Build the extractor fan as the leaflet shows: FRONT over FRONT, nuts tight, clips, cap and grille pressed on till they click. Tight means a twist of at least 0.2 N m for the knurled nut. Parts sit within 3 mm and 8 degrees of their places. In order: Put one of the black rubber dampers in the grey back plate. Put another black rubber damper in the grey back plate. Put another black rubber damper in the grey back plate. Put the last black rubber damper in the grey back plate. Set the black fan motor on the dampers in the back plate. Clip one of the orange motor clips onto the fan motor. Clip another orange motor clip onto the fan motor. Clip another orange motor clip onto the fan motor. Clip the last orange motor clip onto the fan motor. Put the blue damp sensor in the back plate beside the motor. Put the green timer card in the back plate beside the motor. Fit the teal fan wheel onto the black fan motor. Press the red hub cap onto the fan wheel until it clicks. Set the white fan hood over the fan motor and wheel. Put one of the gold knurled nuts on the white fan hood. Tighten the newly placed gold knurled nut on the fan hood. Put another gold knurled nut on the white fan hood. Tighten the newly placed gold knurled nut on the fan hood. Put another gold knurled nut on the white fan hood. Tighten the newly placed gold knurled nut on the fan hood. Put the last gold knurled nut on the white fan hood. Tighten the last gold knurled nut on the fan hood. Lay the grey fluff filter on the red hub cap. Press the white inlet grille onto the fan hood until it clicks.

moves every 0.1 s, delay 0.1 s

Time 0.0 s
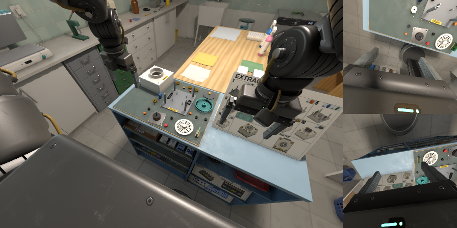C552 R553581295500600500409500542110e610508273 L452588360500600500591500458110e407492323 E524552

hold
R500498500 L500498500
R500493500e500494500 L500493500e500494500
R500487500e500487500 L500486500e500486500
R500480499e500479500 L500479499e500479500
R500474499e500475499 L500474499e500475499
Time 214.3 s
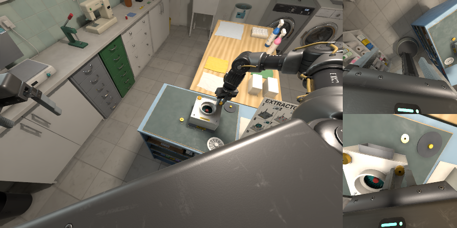C558 R581663366500600500600500498025e619562330 L404579294500600500595500532110e362504249 E480558

R500500500500567500500
R501500500500567500500
R501500500500567500500
R501500500500567500500e501504499
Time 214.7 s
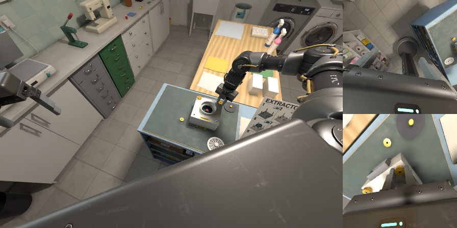C558 R581662366500600500563500422025e619564330 L404579294500600500595500532110e363503249 E480558

R501500500500567500500
R501500500500567500500
R501500500500567500500
R501500500500568500500
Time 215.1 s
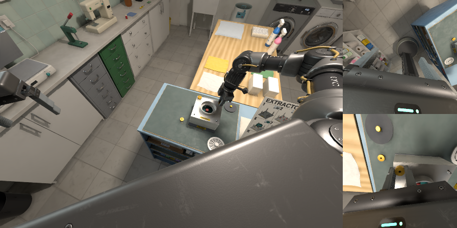C558 R581662366500600500481500402025e620565329 L404578294500600500595500532110e363503249 E480558

R501500500500567500500e500504499
R501500500500567500500
R501500500500566500500
R500500500500567500500
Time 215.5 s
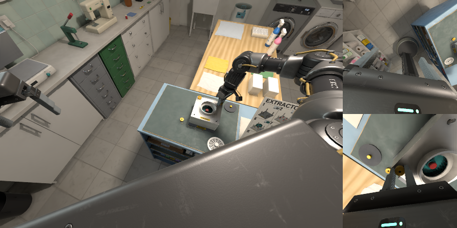C558 R581662366500600500412500452025e620568328 L404579294500600500595500532110e363503249 E480558

R500500499500567500500e501502499
R500500499500563500500
R500499499500542500500
R500499499500520500500
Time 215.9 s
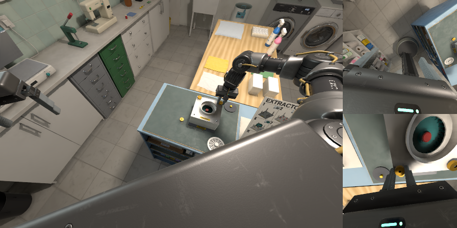C558 R581662366500600500405500533025e620569328 L404578294500600500595500532110e363503249 E480558

hold
hold
hold
R500499499500496500515
R500499499500489500508
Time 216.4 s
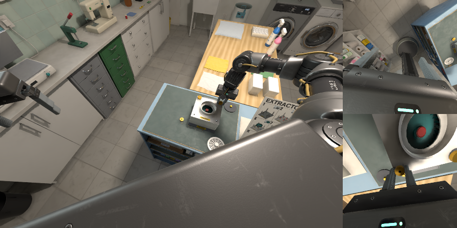C558 R581662366500600500409500541025e620569327 L404578294500600500595500532110e363503248 E480558

R500499500500470500500
R500500500500450500500
R500500500500437500500
R500500500500433500500
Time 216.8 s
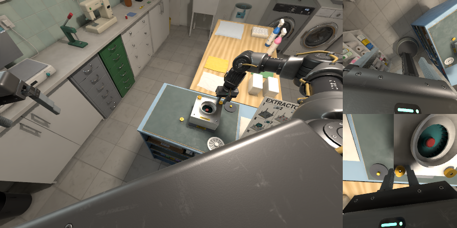C558 R581662366500600500400500497033e620569328 L404578294500600500595500532110e363503249 E480558

R500500500500433500500e498493503
R500500500500434500500
R500500500500433500500
R500500500500433500500
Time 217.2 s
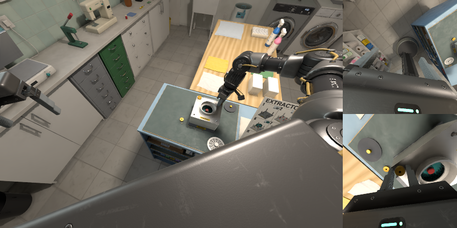C558 R581662366500600500437500422033e620567328 L404579294500600500595500532110e363503249 E480558

R500500500500433500500
R500500500500434500500e498493503
R500500500500434500500
R500499500500433500500
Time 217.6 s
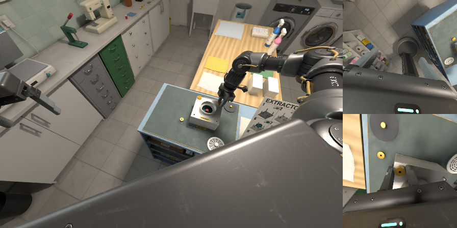C558 R581662366500600500519500402033e620566329 L404579294500600500595500532110e362503249 E480558

R500499500500433500500
R500500500500433500500
R500500500501434500500e498492503
R500500499500433500500
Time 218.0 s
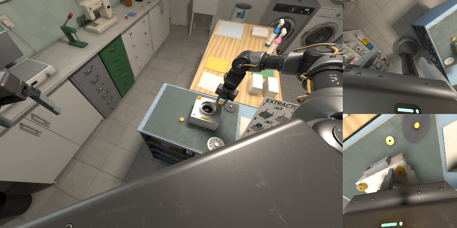C558 R581662366500600500587500451033e619564330 L404579294500600500595500532110e363503249 E480558

R500499500500434500500
R500499500500433500500
R500500500500433500500
R500500499500433500500
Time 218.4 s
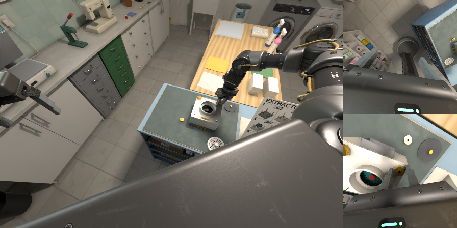C558 R581662366500600500594500535033e618561331 L404578294500600500595500532110e363503249 E480558

R500500500500434500500e497491503
R500500500500434500500
R499500500500434500500
R500500499500434500500
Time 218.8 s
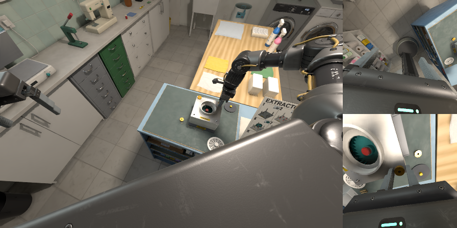C558 R581662366501600500534500594033e617558332 L404579294500600500595500532110e362503249 E480558

R500499500500433500500
R501499500499437500500
R500500500499457500500
hold
